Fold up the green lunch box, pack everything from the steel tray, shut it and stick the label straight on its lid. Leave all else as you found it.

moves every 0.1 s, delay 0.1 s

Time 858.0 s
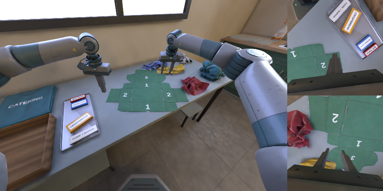C543 R547598422500597526400500499050e599540336 L443596365497600500400497505000e376537317 E500543

hold
R502499499 L501499499
R502499499
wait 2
L501499499
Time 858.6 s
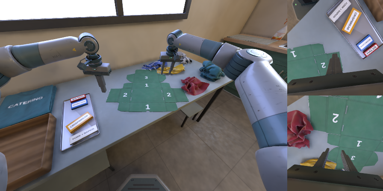C543 R548598422500597526400500499050e599540336 L443596365497600500400497505000e376537317 E500543

B503499500
B510496500
B519493500
L502500501 B529489500
B538486500
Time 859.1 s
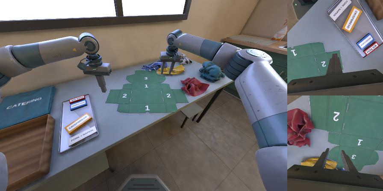C543 R548597422500596526400500499050e600540339 L443596365497600501400497505000e377537319 E500543

B544484500
B548483500
B550481500
B551481501
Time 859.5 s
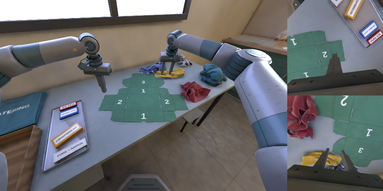C543 R548598422500597526400500499050e599540336 L443596365497600500400497505000e376537317 E500543

B550482500
B546483500
B540485500
B533488500
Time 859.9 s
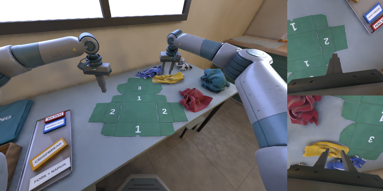C543 R548598421500597526400500499050e599540335 L443596365497600500400497505000e376536316 E500543

B525491500
B516494500
hold
hold
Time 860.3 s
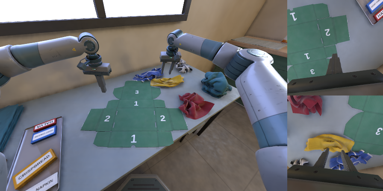C543 R548598421500597526400500499050e599540336 L443596364497600500400497505000e376536316 E500543

hold
hold
hold
hold
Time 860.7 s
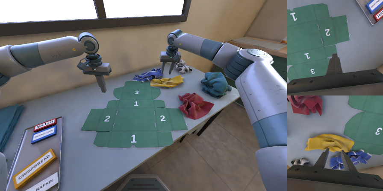C543 R548597422500596526400500499050e599540336 L443596365497600500400497505000e376536317 E500543

hold
hold
R499501499500500500504 L504500497500500500530
R490513501 L521507492500499499500
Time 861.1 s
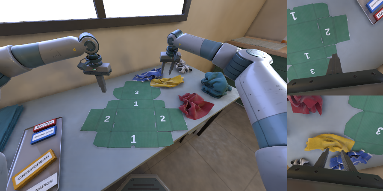C543 R548598422500597526400500499050e599540336 L443596365497600500400497505000e376536317 E500543

R481528503 L542516486500498499540
R478540505 L557522481500497498530
R482545507 L562524478500497498531
R489545506 L562527478500497498500e537511526
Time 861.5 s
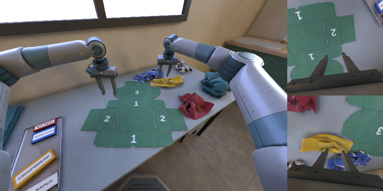C543 R543605423500597526400500499054e595544338 L454601361498600500400498503060e381538321 E500543

R495541506 L559532478500497498503e538514525
R498532504 L548543483e532523521
R500524503 L534553487e525531516
R500513501 L520551492
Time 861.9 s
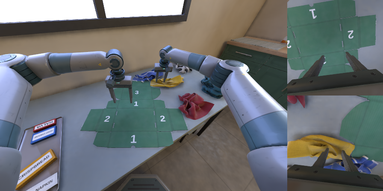C543 R540620425500597526400500499054e591552339 L474612355499600500400499500089e393543330 E500543

L511541494
L506523497
L503510498
R501499499500500500497
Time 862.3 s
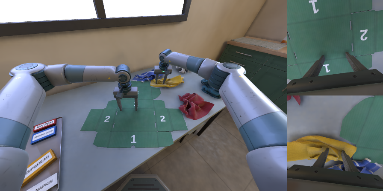C543 R540624426500597526400500499054e591554339 L479626353500600500400500499088e398551332 E500543

R501500500
R500499500500500501497
hold
R501499499500500500497
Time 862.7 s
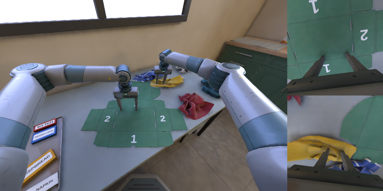C543 R540624426500597526400500499048e590554340 L479626353500600500400500499088e398551333 E500543

R501499499
R501499499500500500497
R500499500
R500499500500500500497
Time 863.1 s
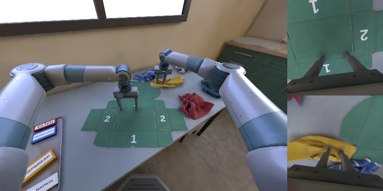C543 R540624426500597526400500499042e591554340 L479626353500600500400500499088e398551333 E500543

hold
R501499499500500500497
R501499499
R501499499500500500497
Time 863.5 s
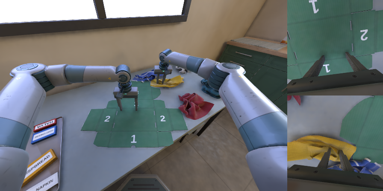C543 R540624426500597526400500499036e590554340 L479626353500600500400500499088e398551333 E500543

hold
R500500499500500500497
hold
R501500499500500500497
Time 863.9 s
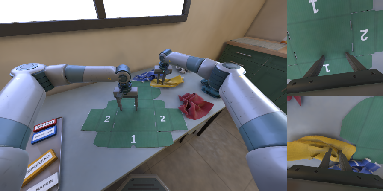C543 R540624426500597526400500499031e590554340 L479626353500600500400500499088e398551333 E500543

hold
R501499500500500500497
hold
R500499500500500500497
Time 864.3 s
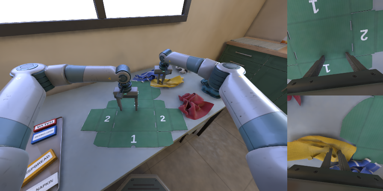C543 R540624426500597526400500499025e590554340 L479626353500600500400500499088e398551333 E500543

R500499499
R500499499500500500497
hold
R501500499500500500497
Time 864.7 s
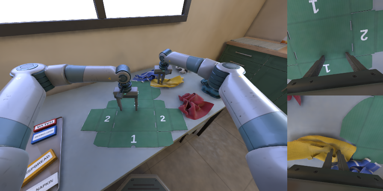C543 R540624426500597526400500499019e590554340 L479626353500600500400500499088e398551333 E500543

hold
R501500499500500500497
hold
R500499499500500501497
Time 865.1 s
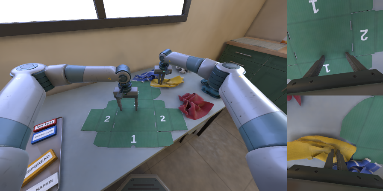C543 R540624426500597526400500499013e590554340 L479626353500600500400500499088e398551333 E500543

hold
R500499499500500500497
hold
R501500500500500500497
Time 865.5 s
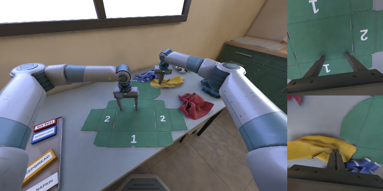C543 R540624426500597526400500499003e591554340 L479626353500600500400500499088e398551333 E500543

hold
hold
hold
R504495500
